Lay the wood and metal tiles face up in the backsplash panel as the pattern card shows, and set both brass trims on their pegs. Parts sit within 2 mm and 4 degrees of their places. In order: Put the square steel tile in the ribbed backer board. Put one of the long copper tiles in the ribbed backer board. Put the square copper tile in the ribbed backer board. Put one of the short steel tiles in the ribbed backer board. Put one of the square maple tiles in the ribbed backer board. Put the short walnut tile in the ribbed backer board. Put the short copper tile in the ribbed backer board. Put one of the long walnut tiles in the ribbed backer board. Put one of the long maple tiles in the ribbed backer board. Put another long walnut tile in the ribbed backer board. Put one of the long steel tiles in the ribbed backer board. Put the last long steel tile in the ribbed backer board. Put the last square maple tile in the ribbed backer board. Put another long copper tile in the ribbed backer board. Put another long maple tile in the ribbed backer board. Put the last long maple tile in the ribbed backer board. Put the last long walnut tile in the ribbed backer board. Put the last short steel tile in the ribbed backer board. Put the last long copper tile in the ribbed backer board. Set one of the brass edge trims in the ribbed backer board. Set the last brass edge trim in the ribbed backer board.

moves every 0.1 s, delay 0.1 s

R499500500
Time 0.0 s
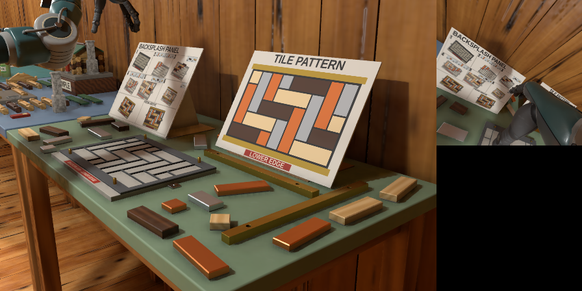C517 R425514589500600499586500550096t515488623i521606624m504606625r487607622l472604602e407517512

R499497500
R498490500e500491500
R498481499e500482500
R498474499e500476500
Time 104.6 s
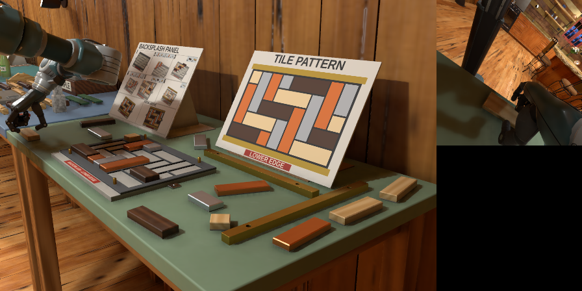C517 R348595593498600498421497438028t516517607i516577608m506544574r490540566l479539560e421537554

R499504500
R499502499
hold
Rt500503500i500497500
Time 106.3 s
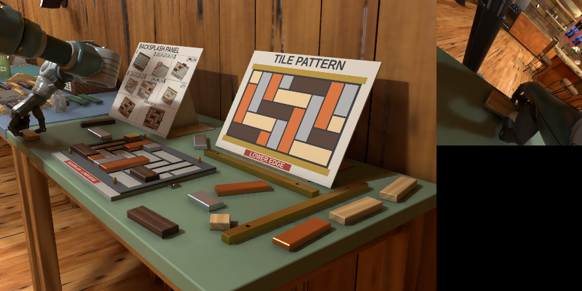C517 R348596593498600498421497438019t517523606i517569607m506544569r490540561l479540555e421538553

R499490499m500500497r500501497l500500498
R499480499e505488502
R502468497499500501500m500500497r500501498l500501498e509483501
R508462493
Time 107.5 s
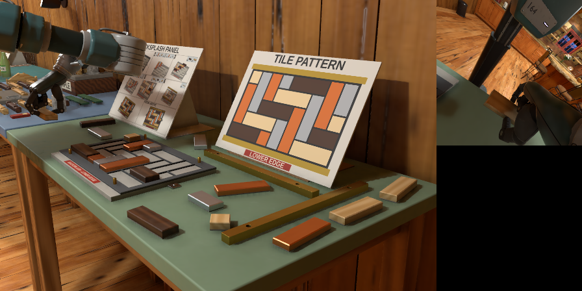C517 R375576572490599494422488439019t517523607i517569607m507545563r490542556l478542551e446527526

R541500467497500502500
R542500467497500502500e516490454
R542500466497500502500e513488456
R542500467498499502500e510489456
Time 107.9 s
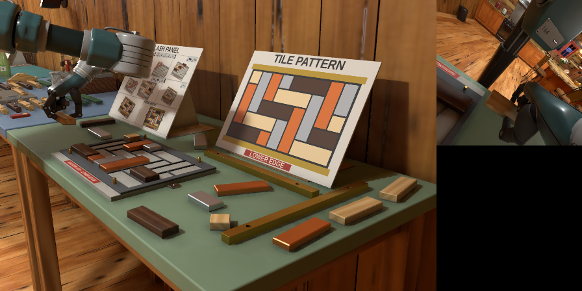C517 R393577559487599490422483439019t517523607i517569607m507545563r490542556l478542551e453524508

R541500467498499503500e507489458
R541500468497500502500
R541502468497500502500
R540505468498500502500
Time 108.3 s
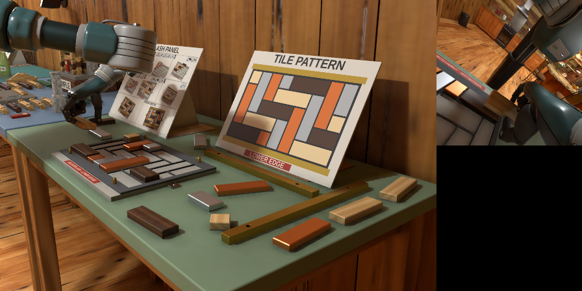C517 R410577546483598487423479440019t517523607i517569607m507545563r490542556l478542551e455520492

R534512473498500502500
R526517479498500501500
R514519488
R506516494499499500500
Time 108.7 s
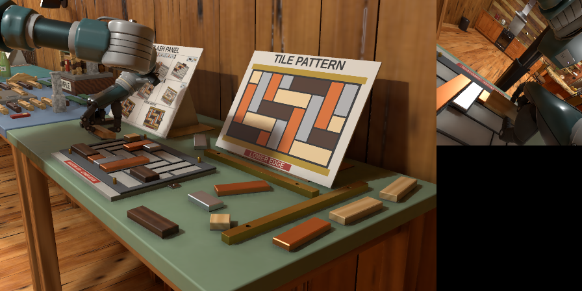C517 R424582535480597484424474440019t517523607i517569607m507545563r490542556l478542551e454519484

R501511498
R500506500
R499502500
hold
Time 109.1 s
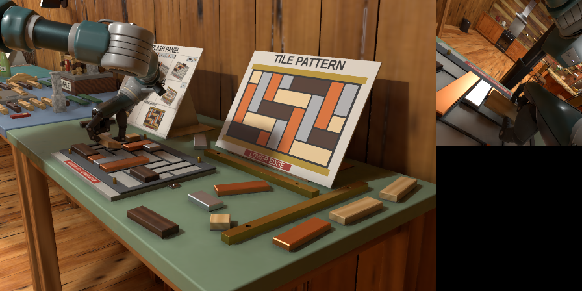C517 R425586535480597484424474440019t517523607i517569607m507545563r490542556l478542551e454521485

hold
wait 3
R498504500
R497508500501500501500
R497511500
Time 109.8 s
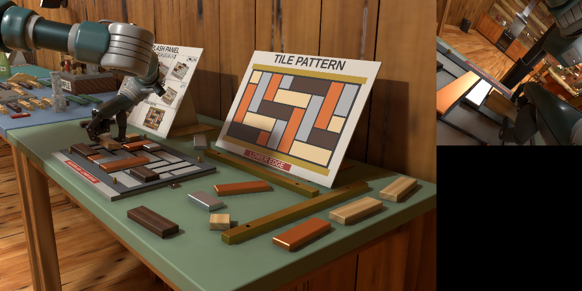C517 R424587535480597484424474440019t517523607i517569607m507545563r490542556l478542551e454521485

R498510500
R499508500
R499506500
R499504500
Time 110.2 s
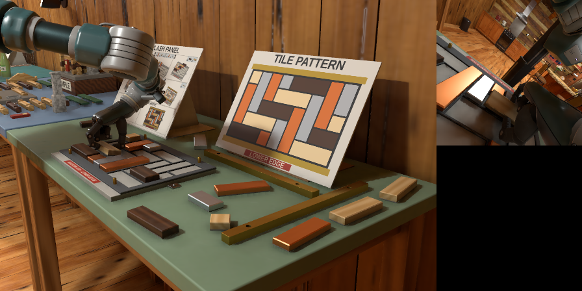C517 R424591535479596484425473440019t517523607i517569607m507545563r490542556l478542551e454523486

R499503500t500508497i501492497r500501499
Rt500502499i500497499r500501500
Rt500499500i500500499r500499500
Rt500498501i500501500r500499500
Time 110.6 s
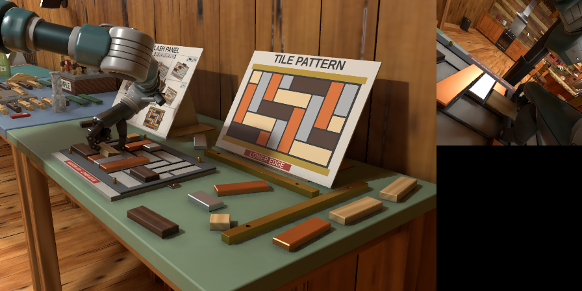C517 R424592535479596485425474440019t517523606i517570608m507545563r490543556l478542551e454523486

Rt499497501i500501500
Rt500497500i500502500
Rt500497500i500503500
Rt500498500
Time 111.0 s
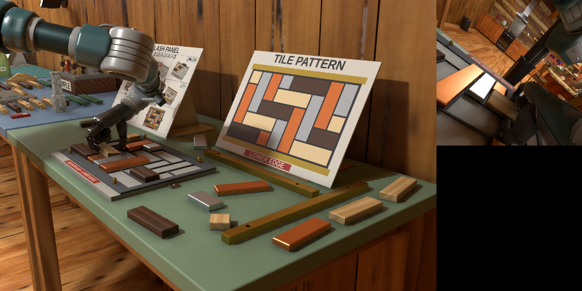C517 R424593535479596484425474440024t517520607i517573607m507545563r490542556l478542551e454523486

Ri500502500
hold
Rt500498500
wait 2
R499490500500501500500t499498500
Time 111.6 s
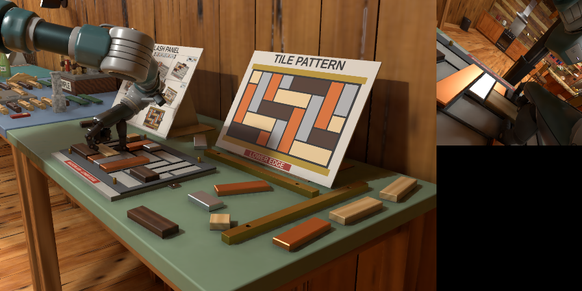C517 R424593535479596484425474440026t517519607i517575607m507545563r490542556l478542551e454523486

R498481501500503499500t499496500i499503501m500499502r500500502l500499501
R496473506500508499500t498497500i499502500m500499506r500501504l500499504
R493472513501513499500t500499500m500500507r500499505l500499503e502487494
R491476523501517498500t500501500m500500506l501499505
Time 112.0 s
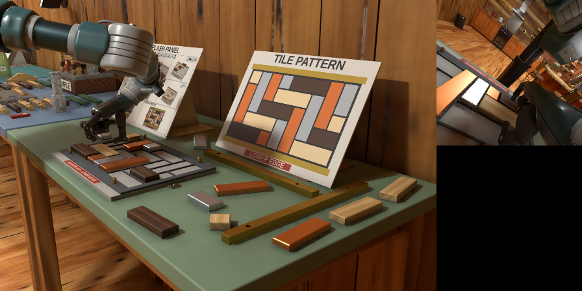C517 R423583538479597487418475448029t515516607i516577607m507544568r490542560l478541554e454519483

R489482531501518498500m500500506r500498504
R487490536501519498500l500500503
R487495538501519498500r500499503l500500502
R487498538501519497500r500500502
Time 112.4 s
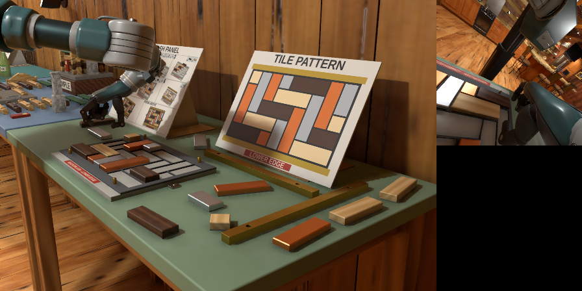C517 R419579552479598493407478471028t516517607i516577607m507544574r490540564l478540558e455519487

R486499538501519497500
R486500538501520497500r500501501l501500501
R486500538501520497500
R486500539501520497500l500499501
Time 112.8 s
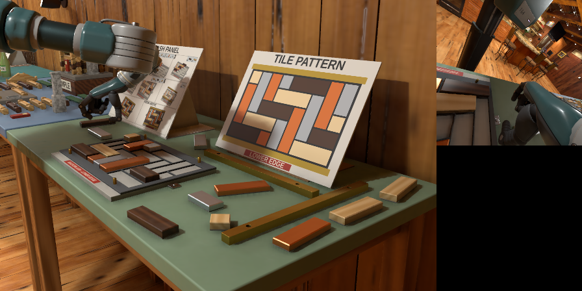C517 R414579568483598499402482497028t516517607i516577607m507544574r490540566l479540559e455521493

R487500539501519498500
R487500539500519498500e499500517
R486500538500519497500
R486499538500519497500
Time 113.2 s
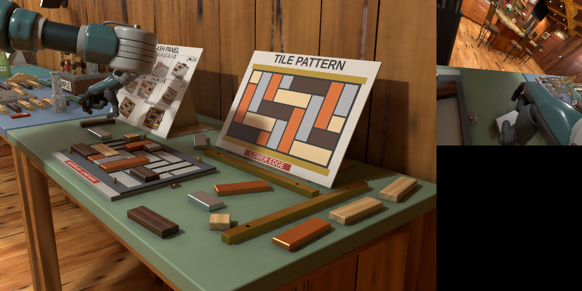C517 R409579584486599503404486523028t516517607i516577607m507544574r490540566l478539560e454522501

R486500538500519497500
R486500539500520497500
R486500539499520497500
R486500539499520498500
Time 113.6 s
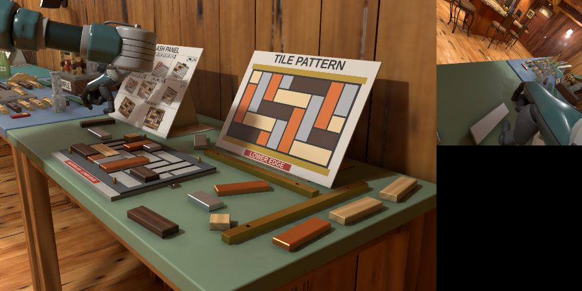C517 R403579600491599505413490549028t516517607i516577607m507544574r490540566l478539560e452522511

R486500539499519498500
R486500538499519497500
R486501538499519497500e491492532
R486505538499519497500
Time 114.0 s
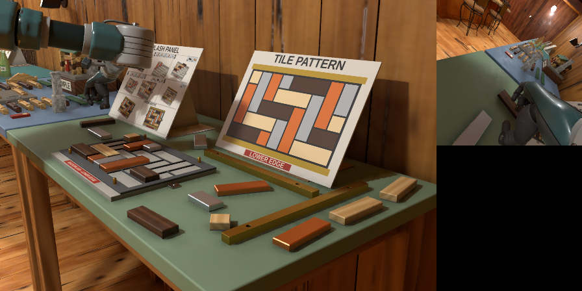C517 R398579616495600504429493570028t516517607i516577607m507544574r490540566l478539560e449521523

R487509537499519498500
R490514530499517498500
R493518521499515498500
R495517511499511499500
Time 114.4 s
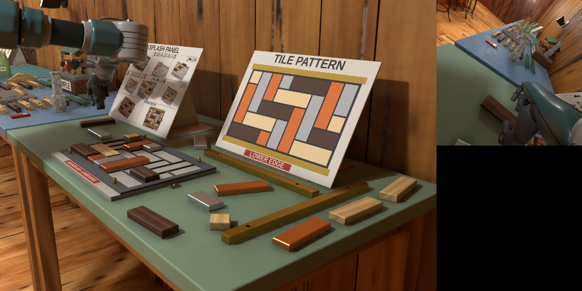C517 R394584628498600503448497585028t516517607i516577607m507544574r490540566l478539560e444520534

R497514505499507499500
R499509501500504499500
R499506500
R498503499
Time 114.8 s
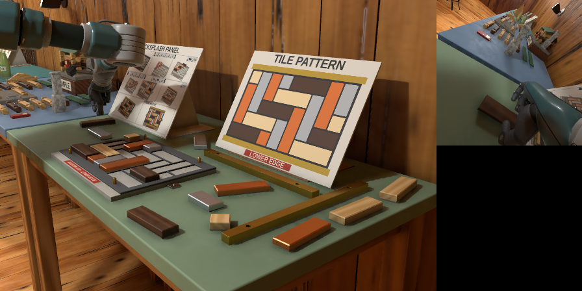C517 R394588630499600502454498589028t516517607i516577607m507544574r490540566l478539560e443522536

hold
hold
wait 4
R498506500
R498512500
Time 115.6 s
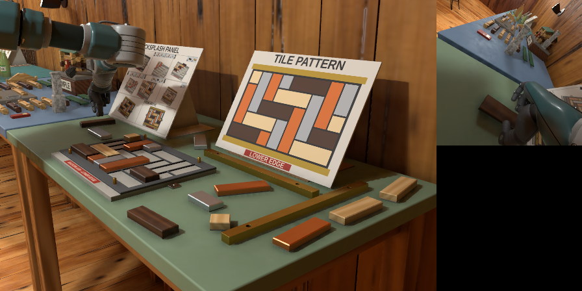C517 R394589630499600502454497589028t516517607i516577607m507544574r490540566l478539560e442523536

R498516499
R499515499
R499512499
R499508500
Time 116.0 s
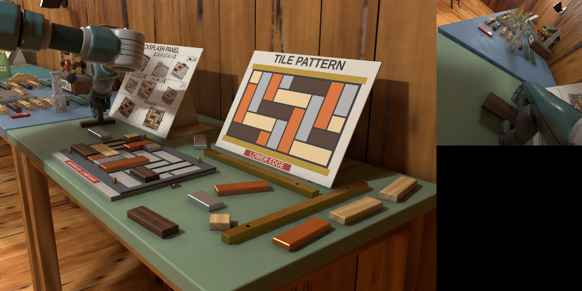C517 R393595630499600502454498589028t516517607i516577607m507544574r490540566l478539560e441526536

R498504500
hold
hold
hold
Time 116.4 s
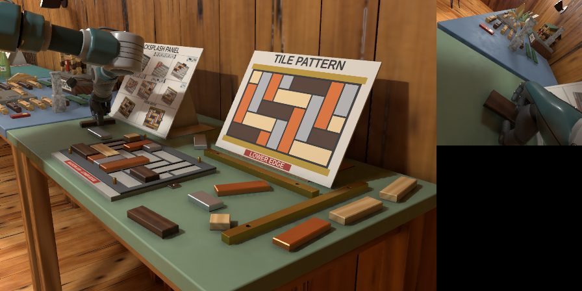C517 R393597630499600502454497589028t516517607i516577607m507544574r490540566l478539560e441527536

Rt501506499i501495500
hold
Rt501505500
Ri500495500
hold
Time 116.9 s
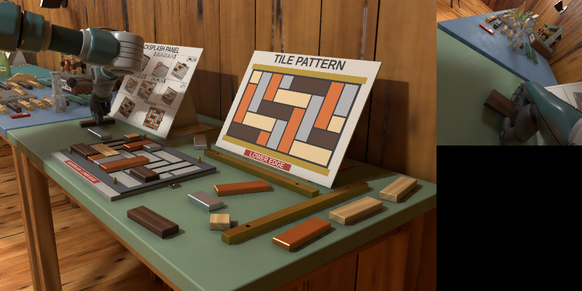C517 R393597630499600502454497589020t517523607i517572607m507544574r490540566l478539560e441527536

Rt500498500i500499500
R499500499t500502498i501497498m500500499r500500499l501501498
Rt500507498i501493497m500500497r500500497
Rt500509498i501492497l501501497
Rt500509498i501490497m500500497r500500497
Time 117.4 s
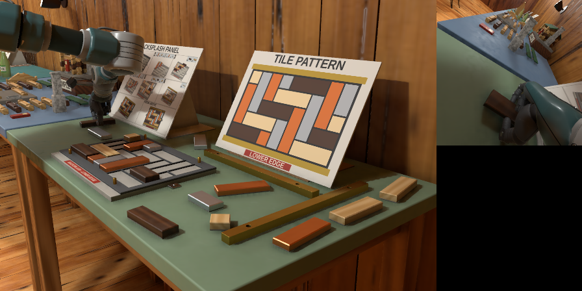C517 R393597630499600502454497589019t517523606i517570607m507544572r490540564l479540558e441527536

Rt501510497m500500497r500500497l500500498
Rm500500497r500500497l500500498
Rm500500497r500500497l500500498
R499494500t501510497m500500497r500501497l500501498e501494501
